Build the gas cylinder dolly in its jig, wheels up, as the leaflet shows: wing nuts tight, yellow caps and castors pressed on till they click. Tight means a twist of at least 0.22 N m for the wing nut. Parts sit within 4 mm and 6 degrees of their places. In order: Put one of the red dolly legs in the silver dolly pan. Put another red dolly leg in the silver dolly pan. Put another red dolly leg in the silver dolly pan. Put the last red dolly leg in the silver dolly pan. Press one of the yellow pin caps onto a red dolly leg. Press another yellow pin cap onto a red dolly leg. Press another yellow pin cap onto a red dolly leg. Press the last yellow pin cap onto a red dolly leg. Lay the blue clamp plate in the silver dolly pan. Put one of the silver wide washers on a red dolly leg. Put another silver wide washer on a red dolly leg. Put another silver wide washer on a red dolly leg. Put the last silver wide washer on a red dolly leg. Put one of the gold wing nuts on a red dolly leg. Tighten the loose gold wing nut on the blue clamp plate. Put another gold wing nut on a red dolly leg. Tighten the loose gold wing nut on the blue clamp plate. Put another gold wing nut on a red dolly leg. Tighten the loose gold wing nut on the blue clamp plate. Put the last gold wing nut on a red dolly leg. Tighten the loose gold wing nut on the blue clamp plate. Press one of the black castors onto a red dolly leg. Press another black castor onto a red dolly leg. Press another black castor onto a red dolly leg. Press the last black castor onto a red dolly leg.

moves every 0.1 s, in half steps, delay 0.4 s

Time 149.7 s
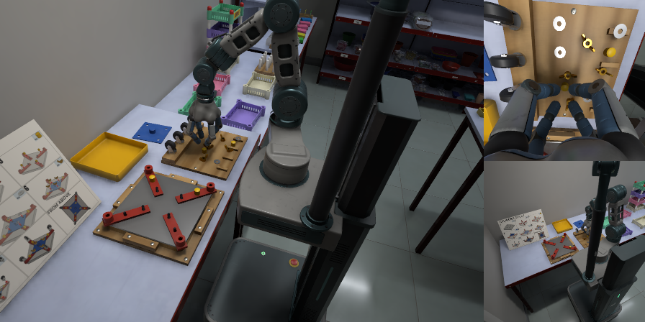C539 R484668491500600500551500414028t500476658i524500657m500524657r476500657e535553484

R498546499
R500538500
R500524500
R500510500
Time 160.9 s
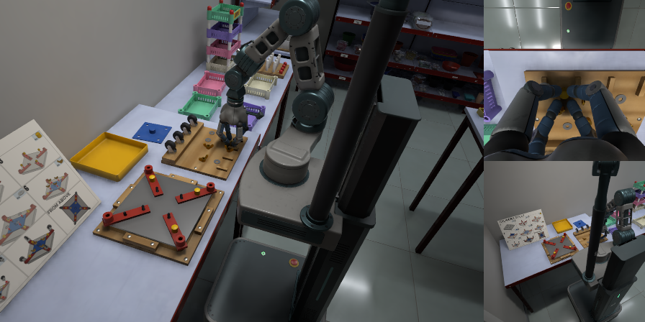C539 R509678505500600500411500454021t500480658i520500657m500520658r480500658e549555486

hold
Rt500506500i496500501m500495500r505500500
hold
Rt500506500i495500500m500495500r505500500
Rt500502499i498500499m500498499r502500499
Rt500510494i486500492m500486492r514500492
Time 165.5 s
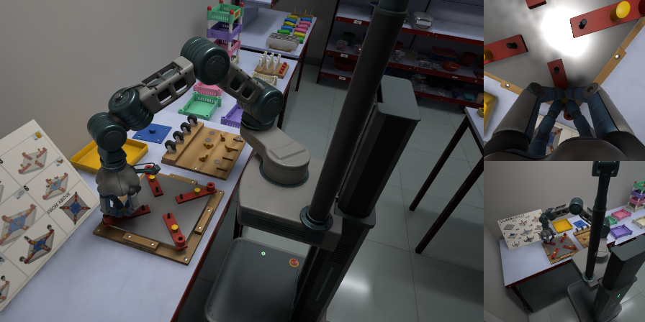C539 R434671404500600500446500416010t500486656i515500657m500515657r485500657e487576444

R500528500
R500518500
R500510500
R500504500
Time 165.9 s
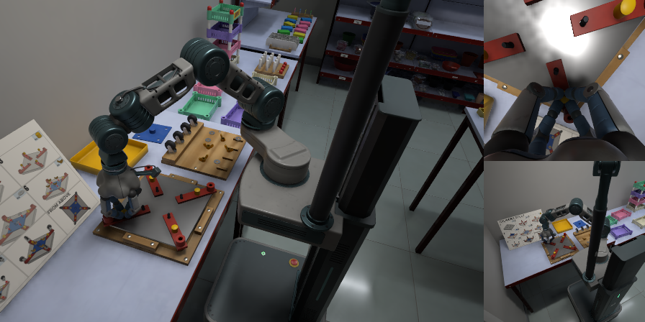C539 R434673404499600500445499416010t500486656i514500657m500515656r485500657e486576443

R500502500
hold
hold
Rt500518489i472500482m500473482r528500482
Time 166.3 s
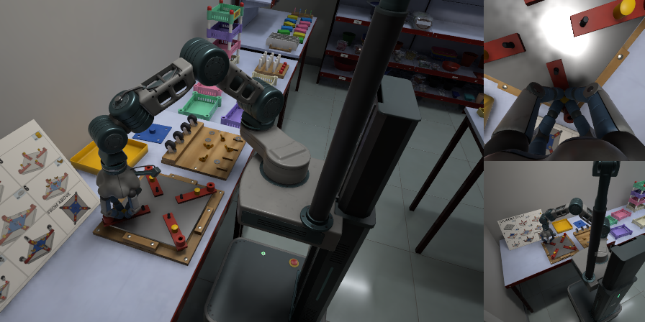C539 R434673404500600500446500416010t500486656i514500657m500515656r485500657e486576443

R501500498t500499500i501500500m500499500r501500500
Rt500498500i502500500m500502500r498500500
R500496500t500496500i504500500m500504500r496500500
R502478501t500490500i511500500m500510500r489500499
R500460504t500486501i514500500m500514500r486500500
R499460525t500490501i510500500m500510500r490500500
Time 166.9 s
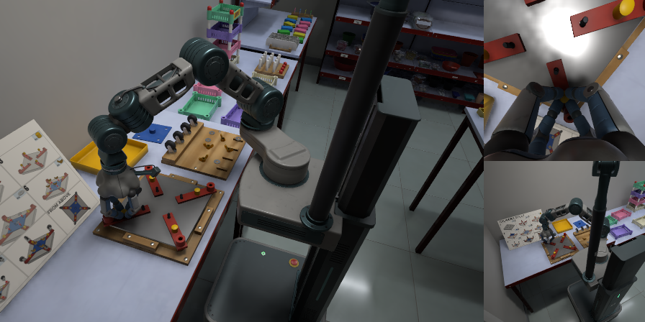C539 R434672404500600500446500416013t500484656i516500657m500516657r484500658e486576443

R497472552m500505500
R497486589500502500500r499500500
R498494615e525488561
R497496630500502500500e526492566
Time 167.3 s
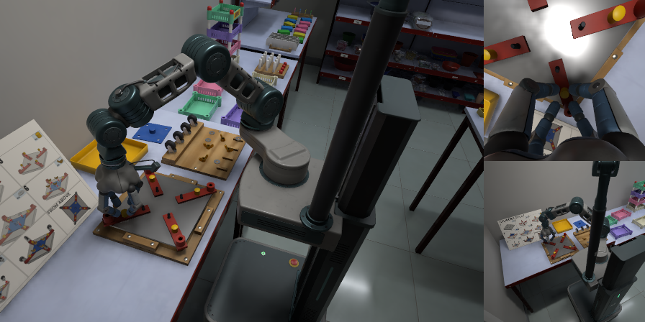C539 R434667404500600500446500416035t500472657i527500657m500527657r473500657e487574444

R495496633500502500500
R496498632
R496500632501502498500
R495498633501504498500
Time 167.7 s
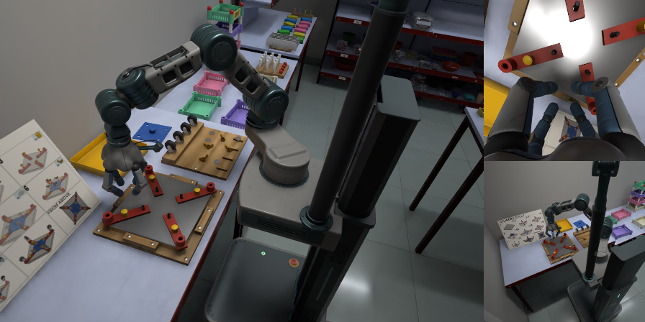C539 R434664424500600500445500416040t500470657i529500657m500529657r470500657e491570454

R497498634
R495498633502502501500e515506555
R496498632502502501500
R496498632
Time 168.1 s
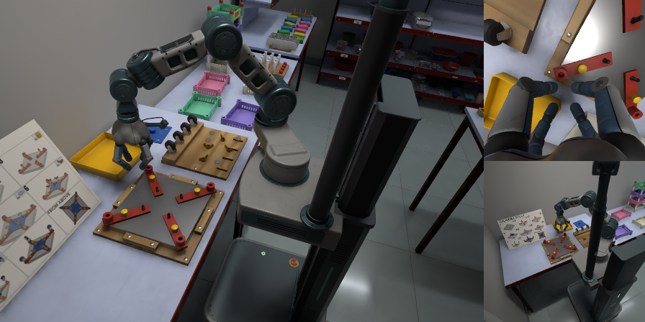C539 R433664451500600500444500417040t500470657i529500657m500529657r470500657e495568467

R496498632500502500500
R495498633
R496498632502504501500
R496508625e488530553
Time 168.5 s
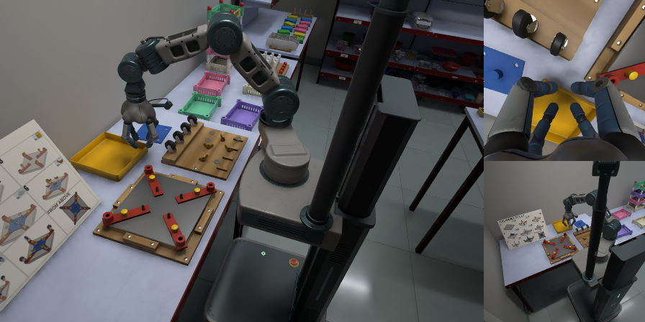C539 R432663479500600500442500418040t500470657i529500657m500529657r470500657e498569479

R497520613
R499534579
R498538542
R497526512
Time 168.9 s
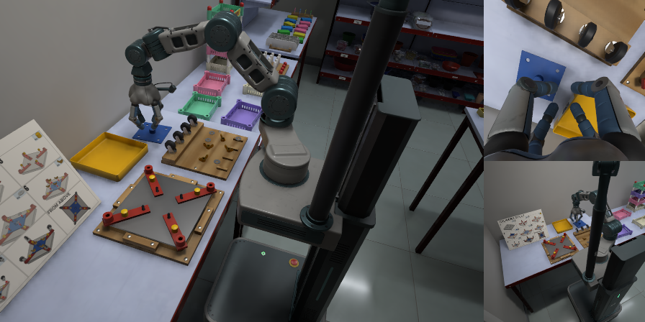C539 R431663506500600500441500419040t500470657i529500657m500529657r470500657e497572490

hold
hold
R500500500500502500500
hold
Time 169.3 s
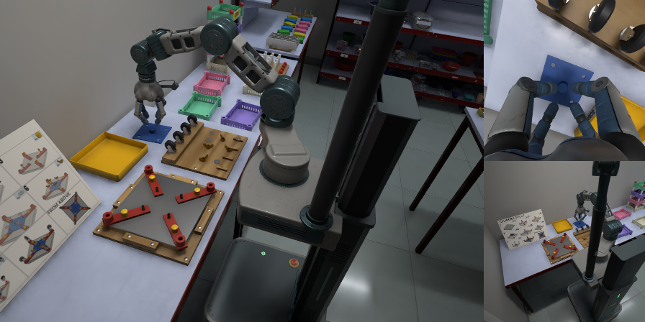C539 R430670520501600500441500419040t500470657i529500657m500529657r470500657e494578498

R500500500
R498508499
R496522499
R497538501
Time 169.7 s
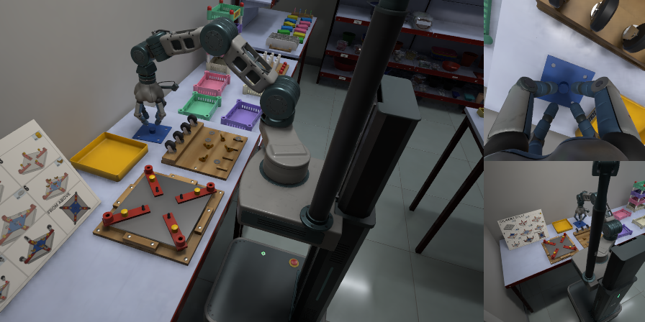C539 R430670521500600500440500420040t500470657i529500657m500529657r470500657e494578499

R497548501
R499546502
R498534499
R500520500
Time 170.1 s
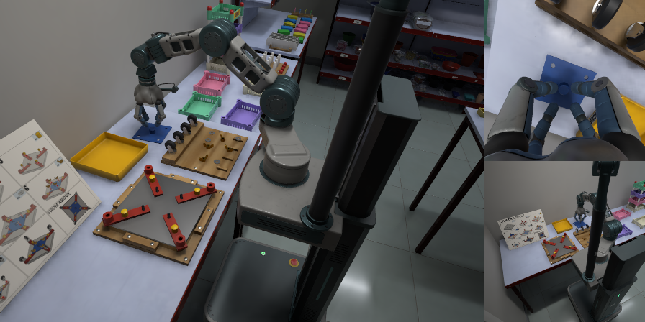C539 R430673520500600500440500420040t500470657i529500657m500529657r470500657e493579499

hold
hold
hold
Rt500505500i496500500m500496500r505500500
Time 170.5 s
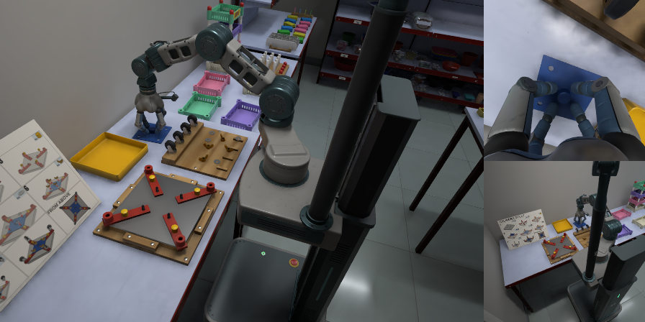C539 R429681521500600500440500420040t500470657i529500657m500529657r470500657e490583500

hold
Ri496500500
Rt500505500i496500500m500496500r505500500
Rt500505500i496500500m500496500r505500500
Ri496500500
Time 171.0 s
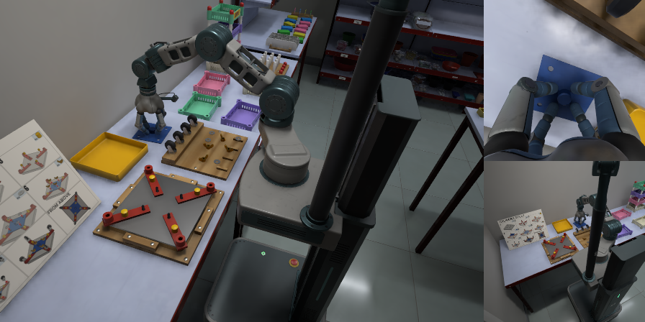C539 R429682521500600500440500420036t500473657i528500657m500528657r472500657e490583500

Rt500505500i496500500m500496500r505500500
Rt500499500i496500500m500496500r505500500
Rt500501500i499500500m500499500r501500500
Rt500511494i484500492m500484492r516500491
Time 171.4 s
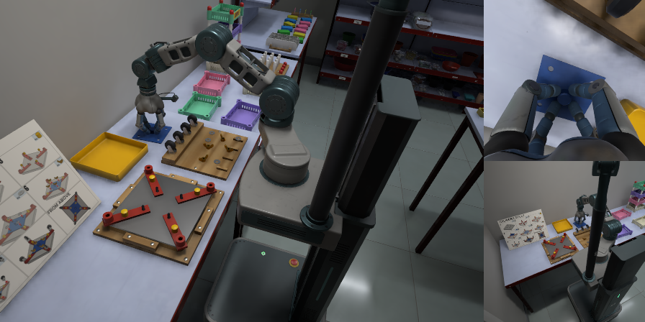C539 R429682521500600500440500420026t500478657i523500657m500523657r478500657e490583500

Rt500522488i469500481m500470481r531500480
Rt500528482i460500470m500460471r540500470
R500486500
R500462500m500462472
R501432498t500525484i462500472
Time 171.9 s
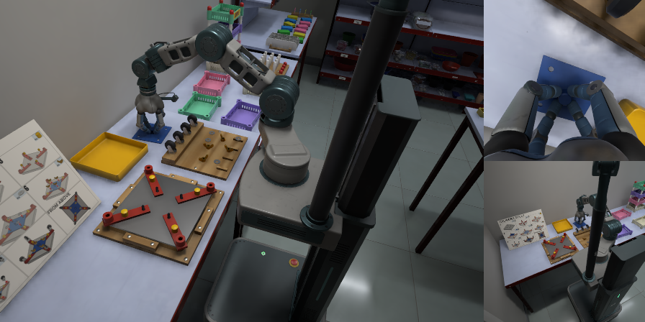C539 R429682521500600500440500420021t500481657i520500657m500521657r481500657e490583500

R502404494e528464489
R508402473
R518420438
R523448402500502500500
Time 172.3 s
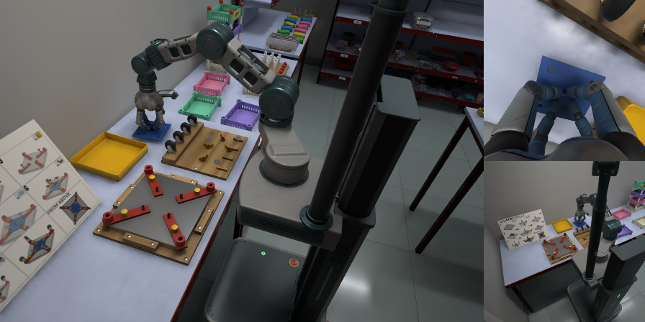C539 R429677521500600500440500420019t500482656i519500656m500520656r482500657e491582499

R530472379500504500500
R534486369
R535492366498504499500
R534492365
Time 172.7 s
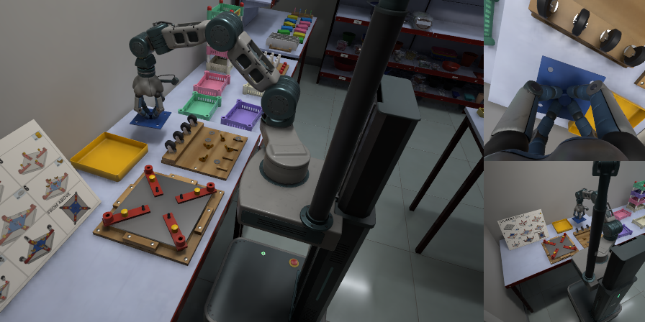C539 R432660512500600500440500420019t500482656i519500656m500520656r482500657e497573495

R535492366499504497500e527482453
R535492366e521488452
R535494366498504499500e522492455
R535492368e515490456
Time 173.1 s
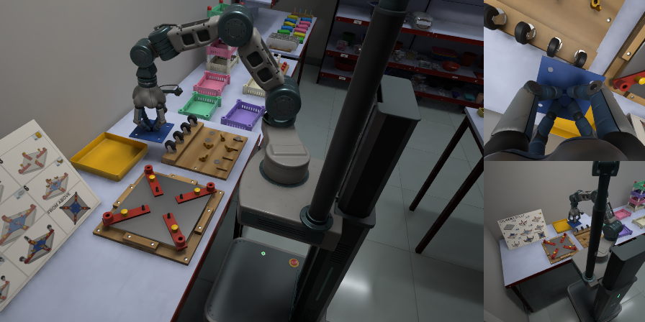C539 R439657485499600500437500422019t500482656i519500656m500520656r482500657e505565484

R535492368498504499500
R535494368
R535494368498504499500
R533508378
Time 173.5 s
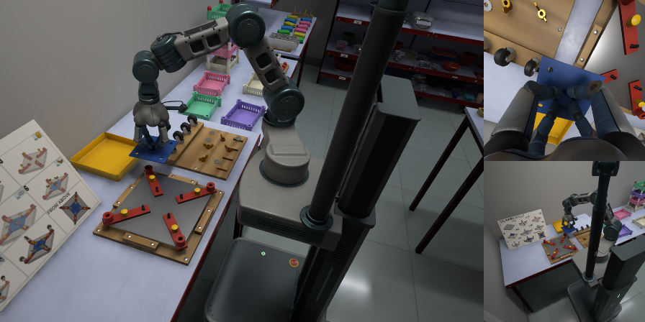C539 R446655458499600500435500424019t500482656i519500656m500520656r482500657e511561474

R527532392500502500500
R520550422501502498500
R512554459
R503542486
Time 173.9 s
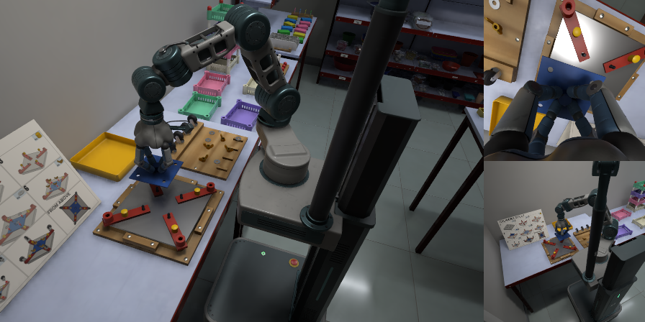C539 R454654430499600500433500425019t500482656i519500656m500520656r482500657e512560464

R501522498497500501500
hold
hold
hold
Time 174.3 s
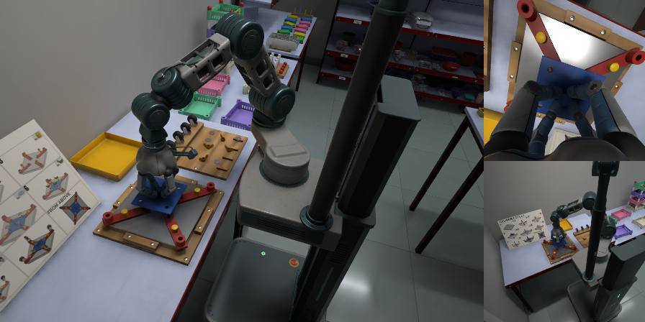C539 R457664417500600501433501426019t500482656i519500656m500520656r482500657e507563455

R499498502
hold
R499498502
R499498502
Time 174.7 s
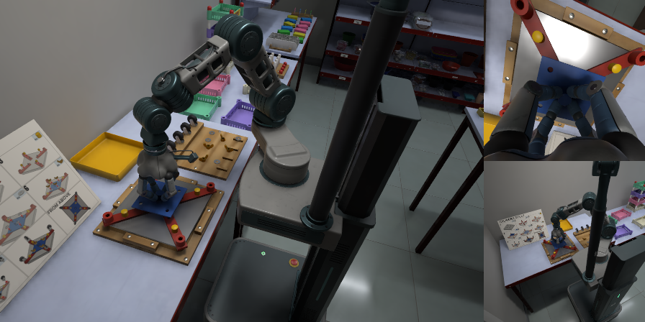C539 R457666416500600500433500426019t500482656i519500656m500520656r482500657e506564455

Rt500524485i461500471m500461471
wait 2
R502500501
R506502500500504500500
R509504499500506500500
R509506499
R504510500
R500512500
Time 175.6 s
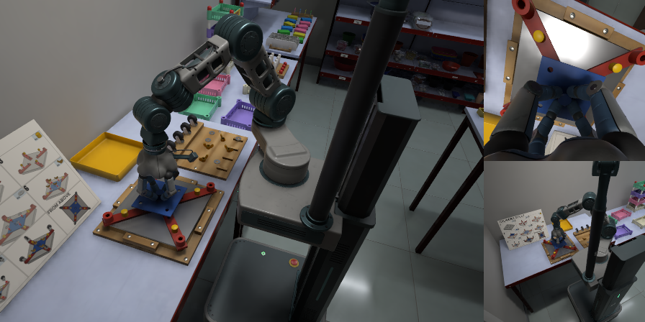C539 R457666417500600500433500426019t500482656i519500656m500520656r482500657e507564455

R500512500
R500510500e501508498
R500510500e501508498
R500510500e499506497
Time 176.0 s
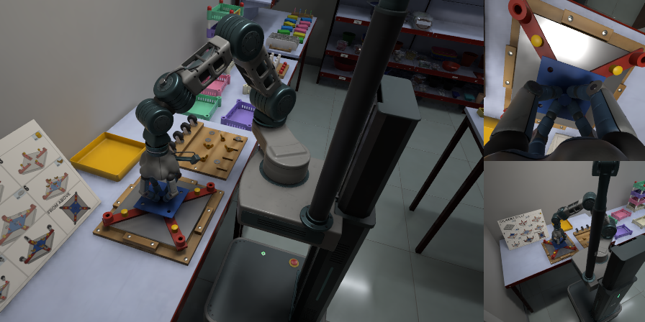C539 R459667417500600500431500428019t500482656i519500656m500520656r482500657e507564455

R500510500e499506497
R500510500
R500508500
hold
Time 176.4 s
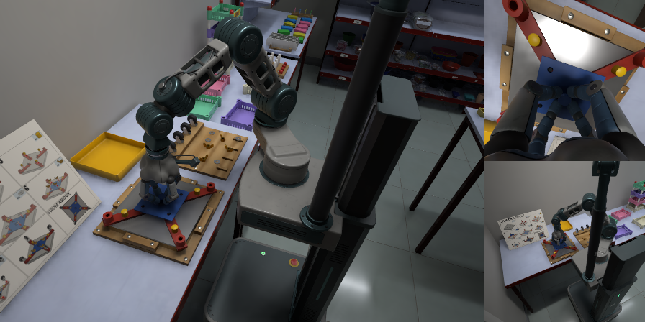C539 R459670417500600500431500428019t500482656i519500656m500520656r482500657e506565454

hold
R502500501
hold
hold
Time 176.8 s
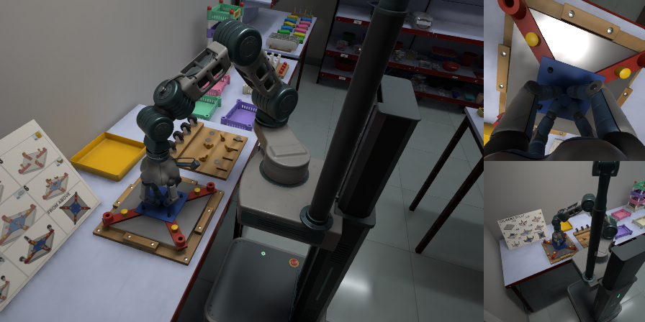C539 R459672417500600500431500428019t500482656i519500656m500520656r482500657e506566454

hold
hold
R501502498
hold
hold
R500500500
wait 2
Rt500524486m501461471
Rt500516492i473500483m501473483r527500483
Rt500504498i493500497m500493497r507500497
Rt500498500i502500500m500502500r498500500
Rt500497500i503500500m500503500r496500500
Rt500495500i505500500m500505500r494500500
Rt500493500i506500500m500506500r493500500
Rt500494501
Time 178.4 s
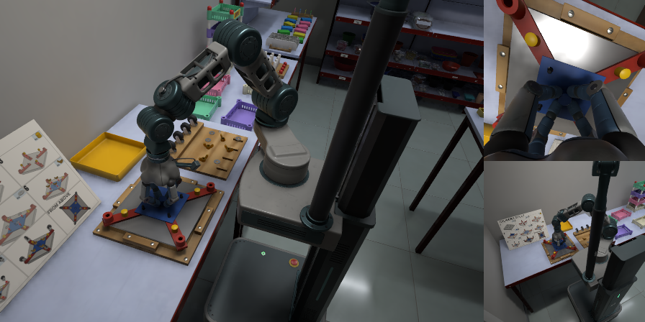C539 R459672417500600500431500428021t500481656i520500657m500521657r481500657e506566454

Rt500497501i502500501m500502501
hold
hold
R500492500
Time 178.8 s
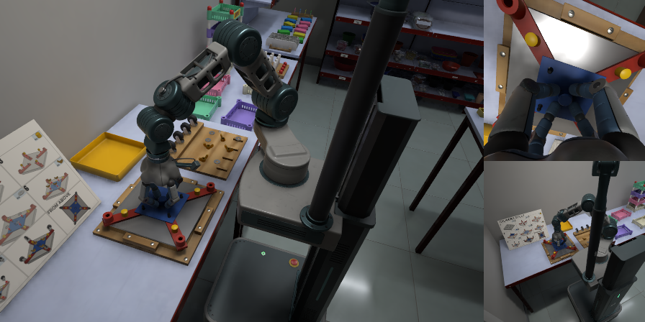C539 R459672417500600500431500428033t500475656i526500657m500526657r474500657e506566454

R500472500
R506456507500502500500
R519462529500506500500
R536480557500510500500
R555496590500514500500
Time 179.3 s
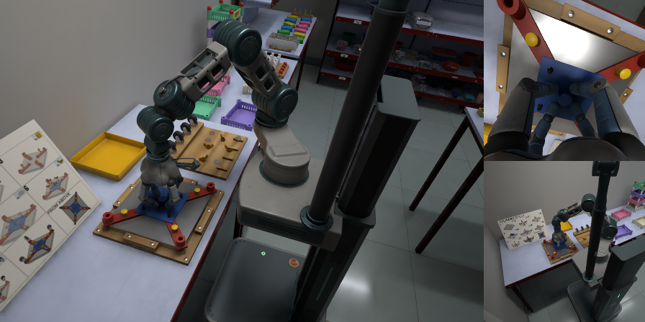C539 R459672417500600500431500428036t500473657i527500658m500528658r472500657e506566454

R568506611500516500500
R576510620501518498500
R576510620501518498500
R576510620501518498500e583484541
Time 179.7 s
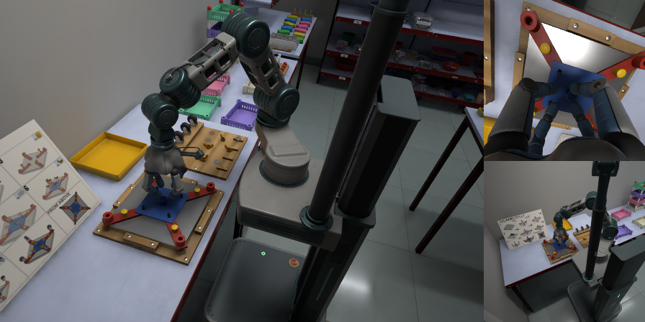C539 R463665422500600500428500431036t500473657i527500658m500527658r472500657e512562459

R574510619500518500500
R574510617500518500500
R565510607503518499500
R551508582503514499500
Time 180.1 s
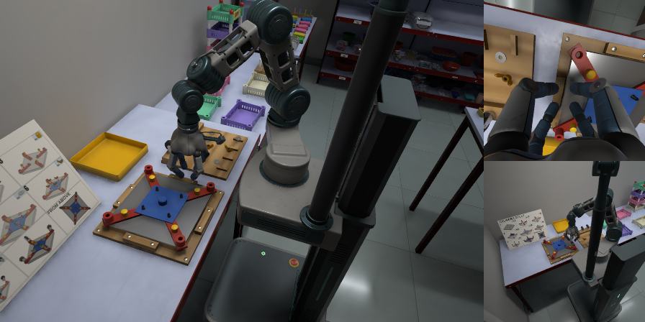C539 R477667446500600500420500440036t500473657i527500658m500527658r472500657e528556470

R535506554501508498500
R518504526501504498500
hold
hold
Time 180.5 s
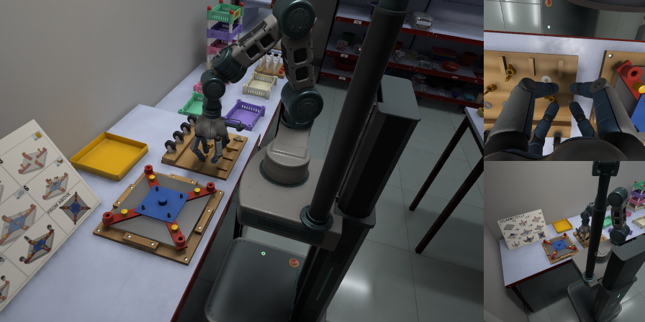C539 R492669470499600499413499451036t500473657i527500658m500527658r472500657e544553477

hold
hold
R498498499
hold
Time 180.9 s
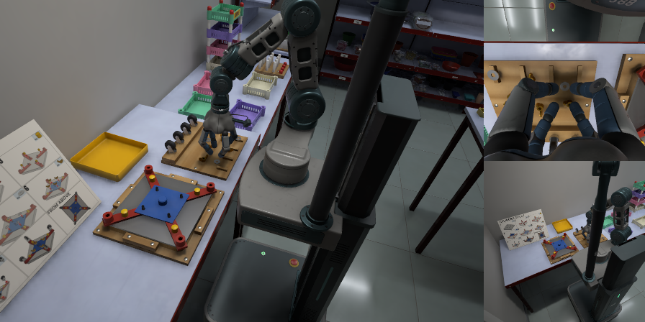C539 R497670478500600500411500454036t500473657i527500658m500527658r472500657e547553479

R497498501
hold
hold
hold
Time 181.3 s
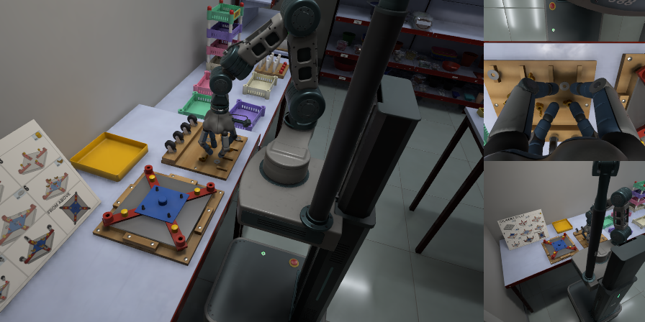C539 R496669477500600500411500454036t500473657i527500658m500527658r472500657e547553479

R501508498t500505500i494500500m500495500r504500501
R501516498
R500520500t500505500m500494500r504500500
R500520500t500501500i498500499m500498499r502500499
R500522500t500506498i490500496m500490496r510500496
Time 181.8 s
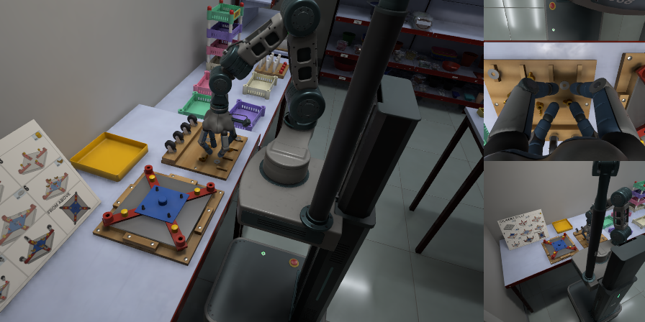C539 R496669478500600500411500454035t500473657i527500658m500527658r472500657e547553479

R500526500t500501500i499500500m500498500r503500500
R500526500t500505498i491500497m500492497r508500497
R500522500t500510495i486500493m500486493r514500493
R500516500t500499501i503500501m500503501r498500501
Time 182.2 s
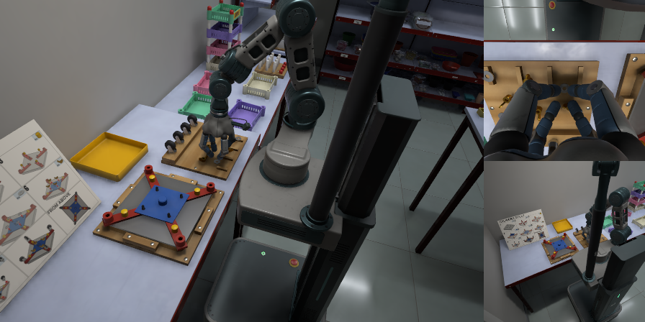C539 R496673477500600500411500454025t500478657i521500657m500522657r476500657e544553479

R500512500
R500510500
Rt500497501i505500502
R500504500
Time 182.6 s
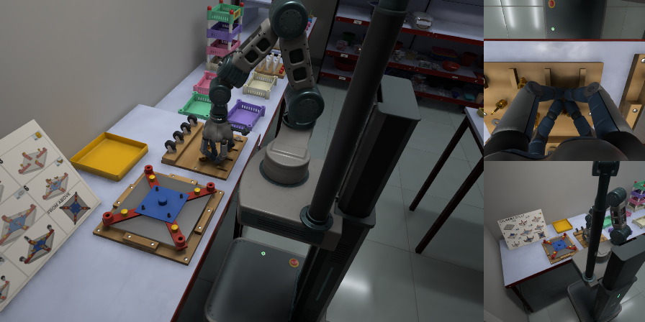C539 R496678477500600500411500454006t500486654i511500653m500512653r488500653e539555479

hold
hold
Rt500504500i496500500m500496500r504500500
hold
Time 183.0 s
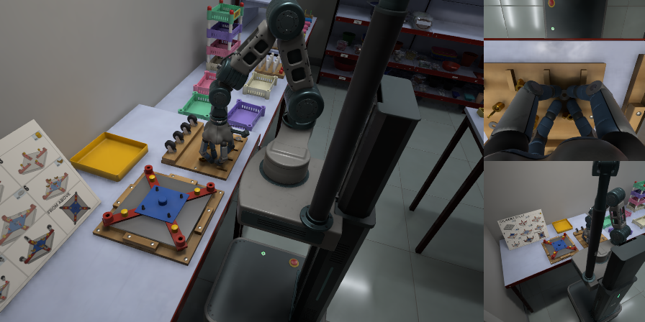C539 R496680477500600500411500454021t500480657i520500657m500520657r480500657e537555479

Rt500505500i495500500
Rt500505500i495500500m500496500r504500500
Rt500505500i495500500m500496500r504500500
R500502500t500505500i495500500
Rt500505500i495500500m500496500r504500500
Rt500505500i495500500m500496500r504500500
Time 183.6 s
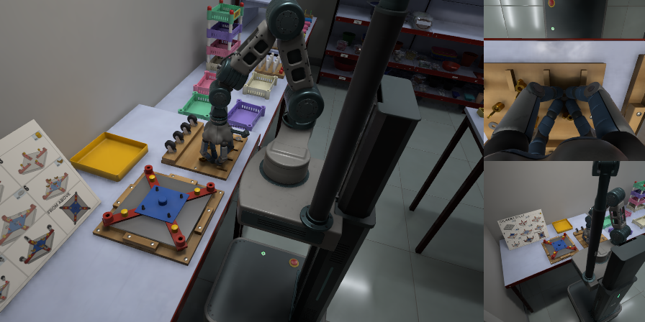C539 R496680477500600500411500454014t500484657i516500657m500517657r483500657e537556479

R500502500t500505500i494500500m500496500r504500500
R500502500t500505499m500495500r505500500
Rm500494500r506500500
Rm500493499r507500499
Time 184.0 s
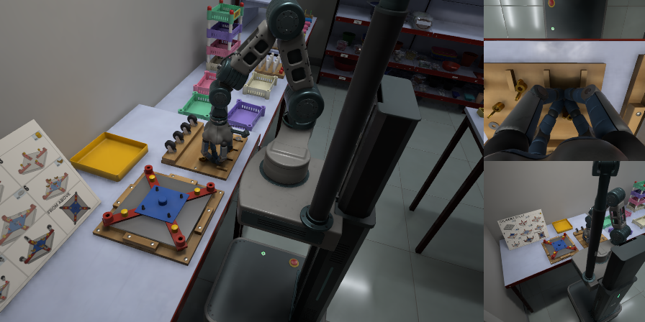C539 R496680477500600500411500454005t500489658i512500658m500513657r487500657e537555479

R500502500t500506497i492500496m500494496r506500496
Rt500511495i486500493m500488493r511500493
Ri485500492r512500492
Rr512500494
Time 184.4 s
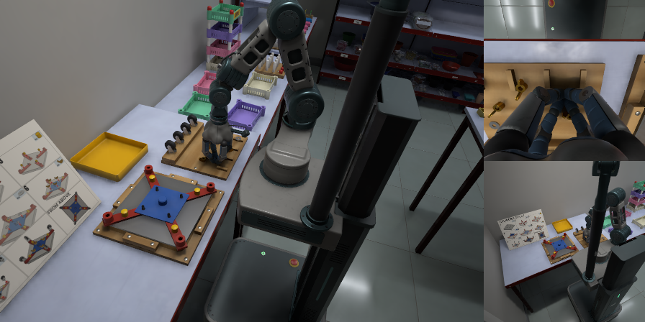C539 R496680477500600500411500454003t500490659i511500660m500512659r488500659e538555479

R500500500r512500494
hold
Rt500510495i487500493m500489494r510500494
Rt500509495i489500494m500491495r509500495
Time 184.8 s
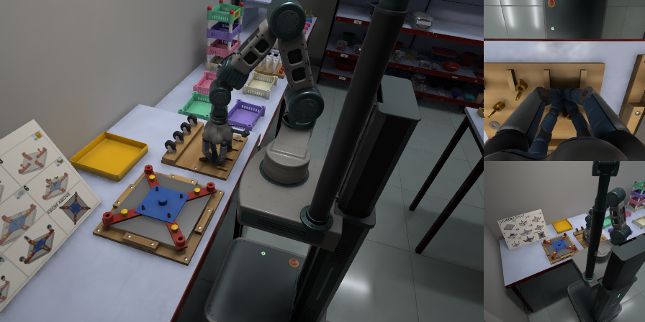C539 R496680477500600500411500454002t500490659i510500659m500511659r488500658e538555479

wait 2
R500482500t500515492i479500488m500481489r518500490
R499464497t500524485i466500477m500469478r531500479
R491460479t500532477i456500463m500458465r542500466
R480470458t500534475i453500459m500455461r544500462
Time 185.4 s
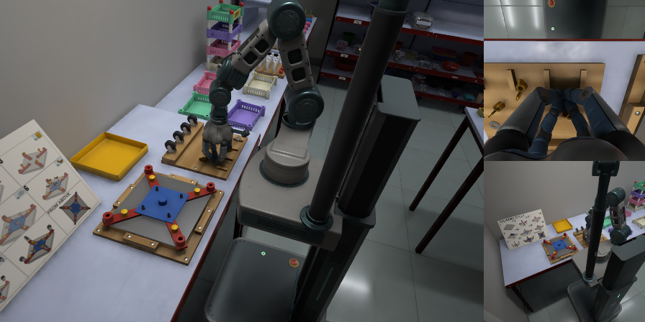C539 R496680477500600500411500454002t500490659i510500659m500511659r489500658e538555478

R466480429t500536472i451500455m500453457r546500458
R455486405i451500454m500453456r547500457
R450490392t500538469i449500449m500451452r548500453
R447490389t500539468i448500447m500450450r549500451
